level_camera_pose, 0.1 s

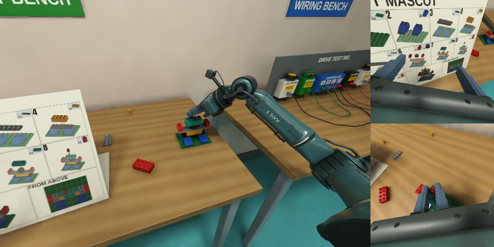R 24 292 497, -69 62 37, 47 1 88, 14. L -442 206 132, 10 57 81, 99 1 -13, 110. Base. Camera 415, 0 57 82, 100 0 0
R506573374431562537547501588014 L389552283510557581599501487110 B500500500

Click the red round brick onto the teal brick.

R506574374431562537547501588000
